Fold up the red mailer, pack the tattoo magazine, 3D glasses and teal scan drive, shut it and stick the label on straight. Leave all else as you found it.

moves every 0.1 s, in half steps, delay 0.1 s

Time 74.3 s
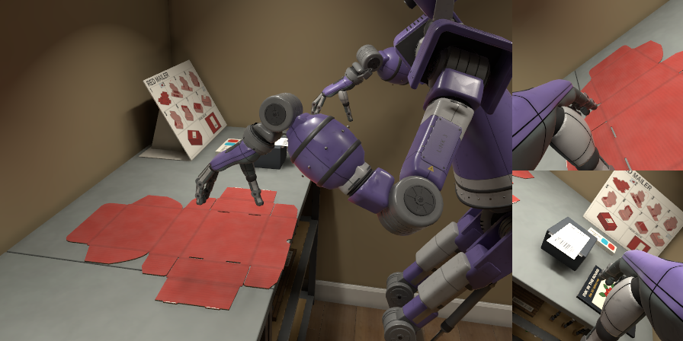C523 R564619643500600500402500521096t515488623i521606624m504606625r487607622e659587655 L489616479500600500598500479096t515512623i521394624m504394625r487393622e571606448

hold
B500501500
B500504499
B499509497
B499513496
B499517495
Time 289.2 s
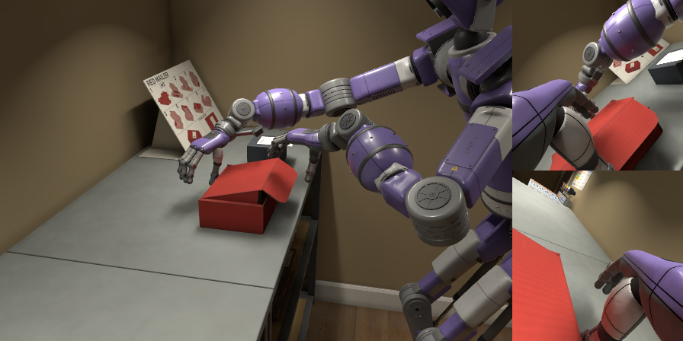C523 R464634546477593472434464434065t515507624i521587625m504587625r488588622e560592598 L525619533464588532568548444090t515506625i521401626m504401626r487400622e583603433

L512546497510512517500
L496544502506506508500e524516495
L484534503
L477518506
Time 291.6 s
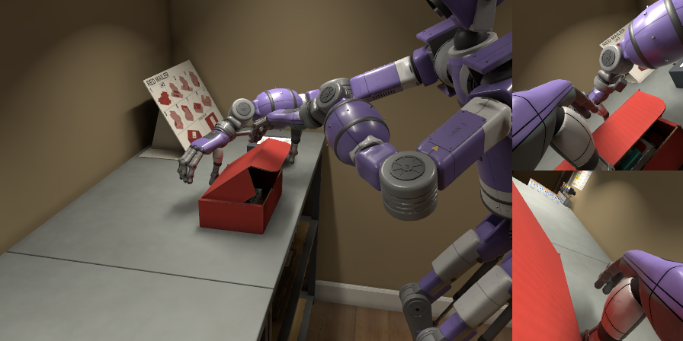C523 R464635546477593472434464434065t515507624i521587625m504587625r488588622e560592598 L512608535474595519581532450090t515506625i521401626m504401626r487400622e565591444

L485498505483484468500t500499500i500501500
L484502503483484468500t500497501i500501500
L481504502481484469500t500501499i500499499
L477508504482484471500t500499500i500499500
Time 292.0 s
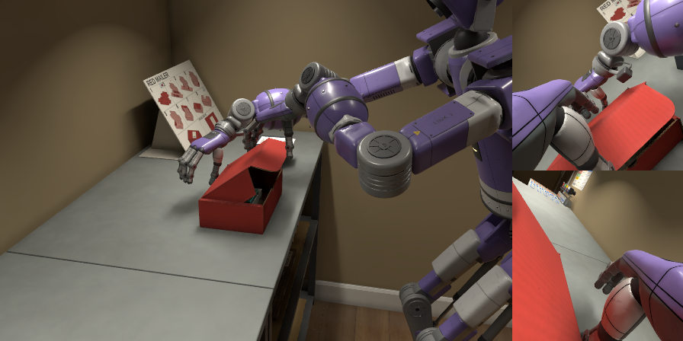C523 R464635546477593472434464434065t515507624i521587625m504587625r488588622e560592598 L510608535494600506590508457087t515504625i521402626m504402626r487401622e559587452

L476510505484484470500t500494501i500502501m500502500
L476512505484484470500t500501500i500501500m500500499
L477512504485484472500t500497500i500503500m500501500
L487508501490490483500t500493500i500505500m500502500
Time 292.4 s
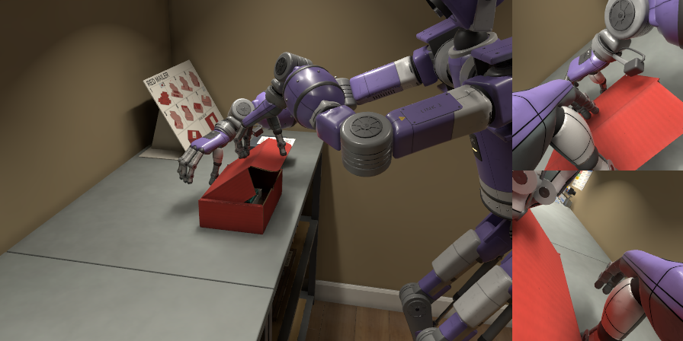C523 R464635546477593472434464434065t515507624i521587625m504587625r488588622e560592598 L506611535517598495593482468084t515502626i521403626m504403625r487401622e553581464

Lt500503499i500499499m500499500
hold
L500500500
L500502500501500502500t500501500i500501500m500501500r500502500
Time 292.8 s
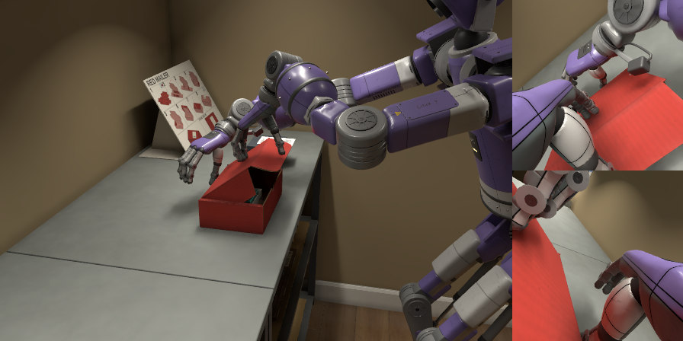C523 R464634546477593472434464434065t515507624i521587625m504587625r488588622e560592598 L505611535522597492593477472086t515504625i521403625m504402625r487401622e551580468

L505514498504498514500t500495501i500504501m500502501e507510477
L512524497509498524500t500499500i500502500m500502500
L514524496511500530500t500498500i500502500r500502500
L507520497513500534500t500489501i500507501m500503500r500504500
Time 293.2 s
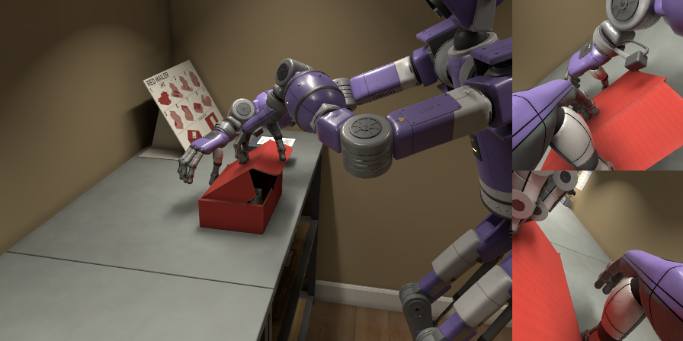C523 R464634546477593472434464434065t515507624i521587625m504587625r488588622e560592598 L506615535507600498596493472082t515502625i521405625m504404625r487403622e554584461

L504518498513500534500t500479501i500513501m500507500r500507500
L502516499512502532500t500487501i500508501m500504500
L497512499511502528500t500498500i500502500r500505500
L496512500509502524500t500503499m500501500r500504500
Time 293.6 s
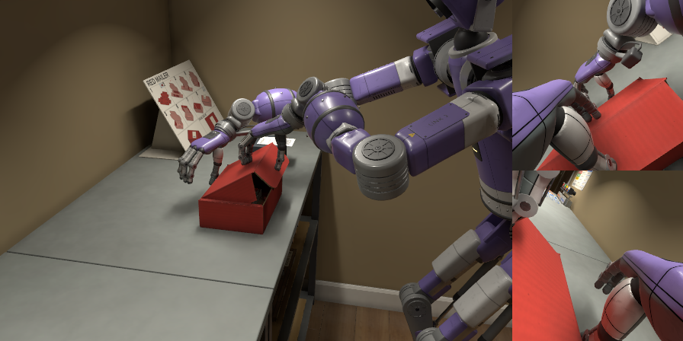C523 R465634546477593472434464434065t515507624i521587625m504587625r488588622e560592598 L506618535484598506594518471063t515490626i521414626m504409625r488410622e560591454

L496512500509502524500i500499499m500501500
L496512500509502524500i500500499r500502500
L494510501510502522500t500496500i500502500m500502500r500503500
L493508499508502518500t500495500m500503500r500503500e517514484
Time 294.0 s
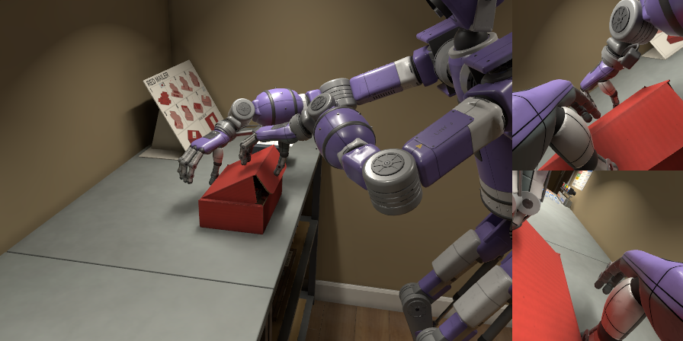C523 R465634546477593472434464434065t515507624i521587625m504587625r488588622e560592598 L505620535467594513589535471067t515494625i521414626m504411625r488414622e564596450

L491506500507502516500i500502500r500503500
L491506500507504516500t500495500i500502500m500502500r500502500
L493506499507504516500i500502500m500502500r500502500
Rt501499500 L493506499507502516500t500495500i500502500m500502500r500502500
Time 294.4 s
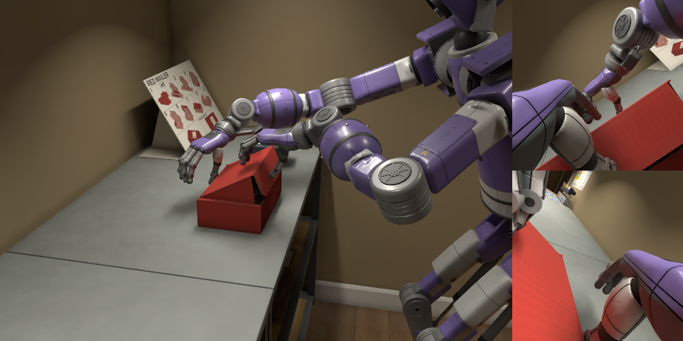C523 R464634546477593472434464434065t514507624i521587625m504587625r488588622e560592598 L503620536457588519584547471061t515492625i521417626m504414625r488417622e568599447

L494504501505502511500t500494500i500502500m500502500r500502500
Rt502499500
L496502500r500501500
hold
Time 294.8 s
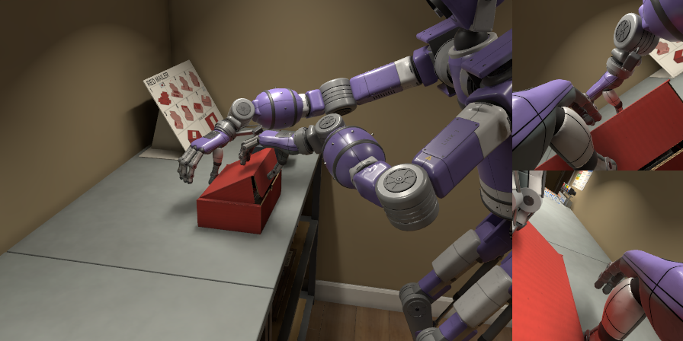C523 R464634546477593472434464434065t514507624i521587625m504587625r488588622e560592598 L503621536453586522581551472058t515490625i521419626m504415625r488419622e569600447

hold
hold
Rt503498500
hold
hold
hold
hold
Rt503498500
hold
hold
Rt504498500
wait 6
L497508497504502509500
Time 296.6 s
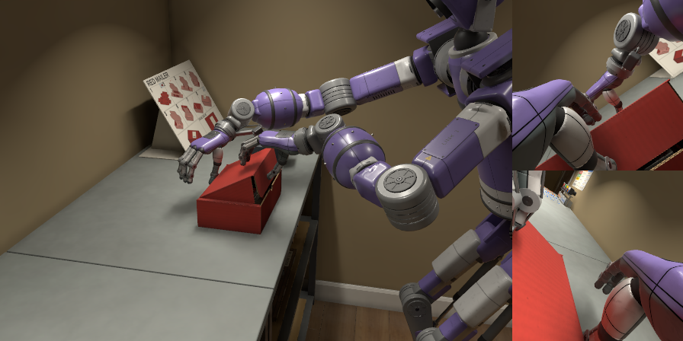C523 R464634546477593472434464434065t515507624i521587625m504587625r488588622e560592598 L503621536453586522581551472058t515490625i521419626m504415625r488419622e569600447

L497518497507506516500
L500522496508508514500
L500520496506506508500
L501520497503504507500
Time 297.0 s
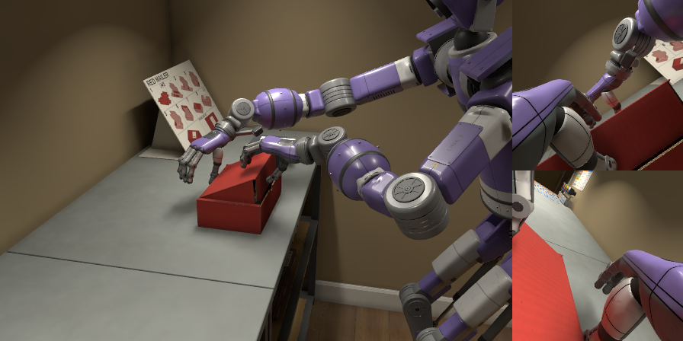C523 R464634546477593472434464434065t515507624i521587625m504587625r488588622e560592598 L503623535448581528575559471057t515489625i521419626m504415625r488419622e573604444

L501520497502502505500
L499514498
L497506499t500494499i500504499m500504499r500504500
hold
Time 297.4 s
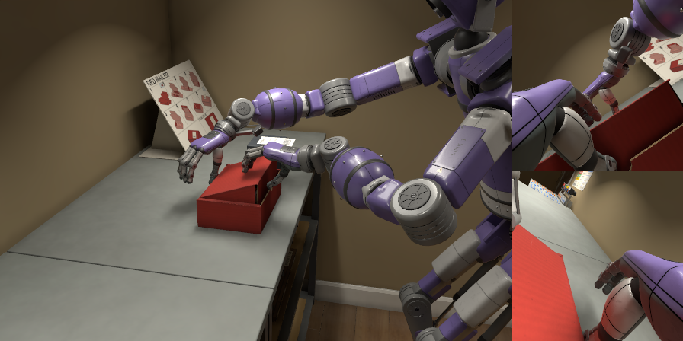C523 R464634546477593472434464434065t515507624i521587625m504587625r488588622e560592598 L504626535446579530573561470056t516488625i521419626m504416625r488420622e576606443

Lm500503500
hold
hold
hold
hold
hold
hold
Rt504497500
hold
hold
hold
Rt504498500
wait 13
L499498498493496490500
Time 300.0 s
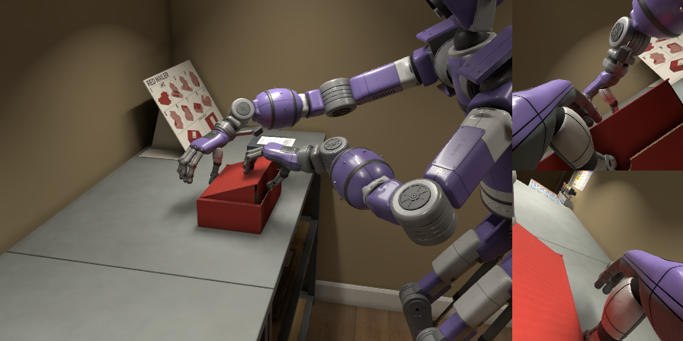C523 R464634546477593472434464434065t515507624i521587625m504587625r488588622e560592597 L504626535446579530573561470051t516487624i521422625m504420625r488423622e576606443

L504496498486492478500t499497500i500499500m500499500r500498500e466470511
L506494499481490473500t499502500i500496500m500497500r500495500
R499498503 L508496498481492473500t499502500i500496500m500498500r500494500
R492480510t502500500 L512500497484498474500t500508500i500491500m500493500r500490500
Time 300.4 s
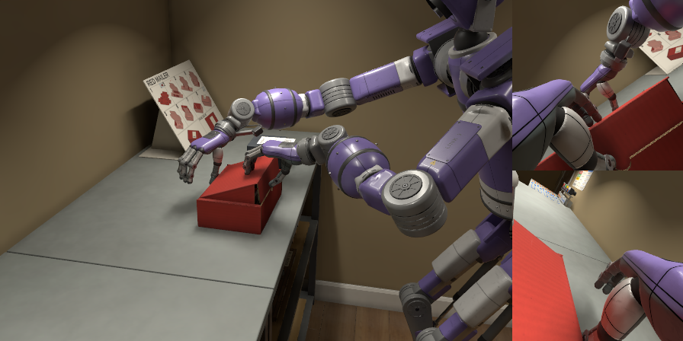C523 R464634546477593472434464434067t517505624i521587625m504587625r488588622e560592598 L505626534457588519583547469053t515487624i521419625m504418625r488420622e569600446

R485460525t501500500 L513506494486504478500t500503500i500496500m500499500r500497500
R494452549t498501500 L514510492488508479500t500506500i500493500m500495500r500494500
R511456572t497501500 L511514491491510480500t500503500i500497501m500499500r500498500
R520454583 L510522493491510480500t500508500i501492500m500494500r500493500
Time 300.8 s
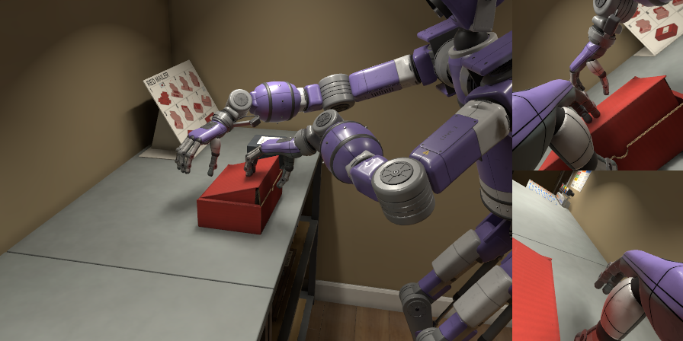C523 R463627554477593472434464434066t517506624i521587625m504587625r488588622e560588604 L509627533472595511588530463068t515493624i521410625m504410625r488412622e567596446

R521454585 L510532493491508480500t500509500i501490500m500491500r500491500e493484499
R520454583t499501500 L507530497496504486500m500492500
R518458578 L501524497498500495500t500504500i500499500m500494500
R513474551 L500518500498500496500i499503500m500498500
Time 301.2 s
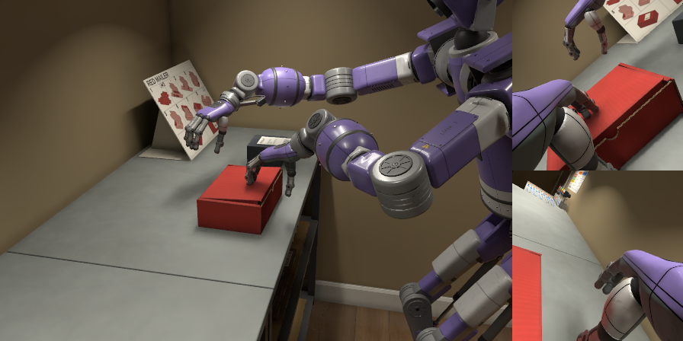C523 R468617572477593472434464434066t515506624i521587625m504587625r488588622e566585617 L511633532483598508589518457088t515502624i522399625m504400625r488403622e566595446

L498508501i499503500
Lm500501501
Li500501500m500502501
hold
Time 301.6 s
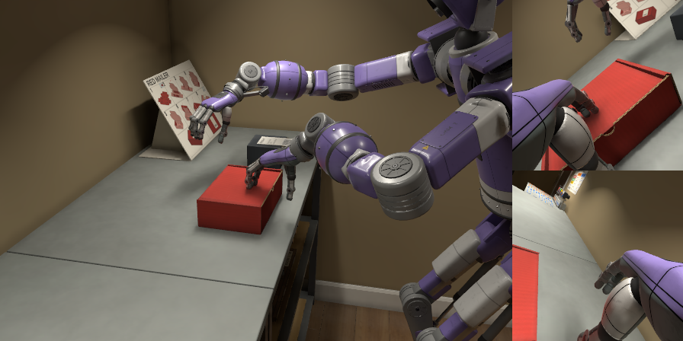C523 R469614576477593472434464434065t515507624i521587625m504587625r488588622e566585618 L511634532484598508589518457087t515503624i521403625m504400625r488403622e566595446

Lm500503501
R504500505500502500500t500502500i500497500m500497500r500498500 L499498498
R526492528497514508500t500505500m500498500r500497500e544510557 L498474495m500504500
R553484553493528514500t500502500m500498500r500498500 L492448488500502500500t500497500i500503500m500503500r500502500
R568480563490532518500t500501500i500499500r500496500 L485450472502506504500t500499500i500501500m500499500r500503500
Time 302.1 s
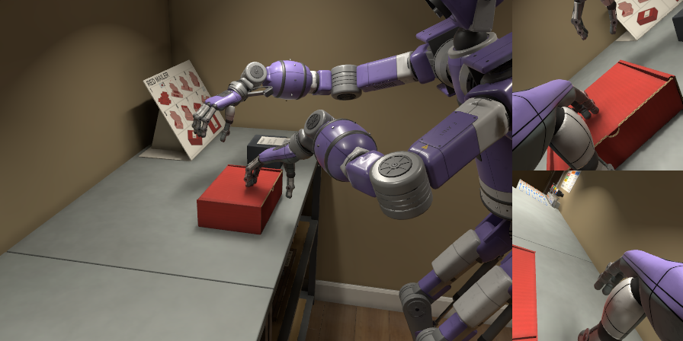C523 R474613582469591473429459442060t515510624i521584625m504585625r488585622e575587629 L510629530484598508588518457084t515503624i521404625m504403625r488403622e565592445

R570478562489532518500t500509500i500494500m500496500r500494500 L474468453502506505500t500493501i500504501m500501500r500505500
R569482559490532518500t500501500i500498500m500498500r500499500 L470484443504508505500t500498500i500503500m500502500r500501500
R568482561490532518500t500504500i500495500m500495500r500495500 L468484440504508505500t500496500i500504500m500505500r500504500e522472452
R566482558490530516500t500502500i500496500m500495500 L472484443504508505500i500503500m500505500e522472457
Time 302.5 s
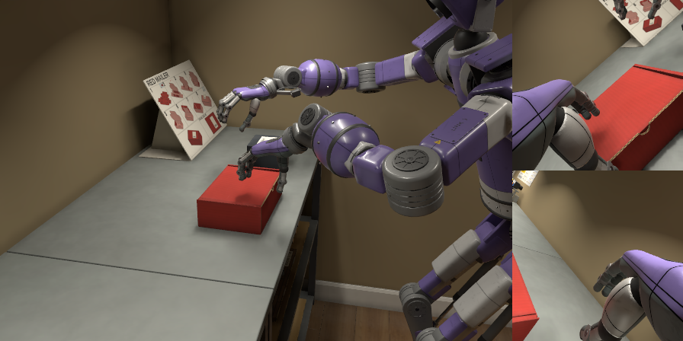C523 R486609594453585477424447461053t515514625i521581625m504582625r488582622e592586642 L505624521482598511585521453077t515498625i521408626m504404625r488407622e568589438

R566482558490532516500t500504500i500495500m500495500r500495500 L470486443502508505500t500497500i500504500m500505500r500504500e524476461
R562482553490530518500t500504500i500496500m500495500r500496500 L471486447502508505500t500497500i500504500m500505500r500504500e521478469
R561482556490530518500t500504500m500498500r500495500e589506517 L471486445504508505500t500497500i500504500m500505500r500504500
R558484555491530515500t500499500i500499500r500499500e581506509 L474486448504506505500t500497500i500504500m500505500r500504500
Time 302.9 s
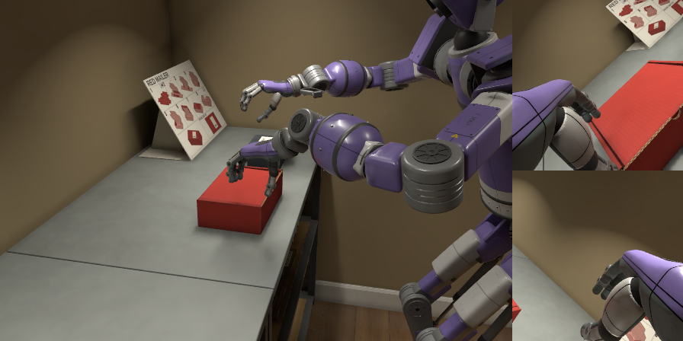C523 R501603608436575484426434485042t515518625i521575625m504575625r488575622e618586651 L498621508478596515581526447067t515494625i521413626m504412625r488413622e574582428

R555484552491530515500t500503500i500497500m500496500r500498500e578526497 L475488450502506505500t500497500m500504500
R556484556491532515500t500508498i500495499m500497499r500496500e581552480 L472488449502508505500t500497500i500504500m500505500r500504500
R560484563490534518500t500502500i500499500m500498500r500498500e585568465 L471486445504508505500t500496500
R550486556493530514500t500501500i500499500m500499500r500498500e571560463 L470484443504508505500i500504500m500504500r500504500
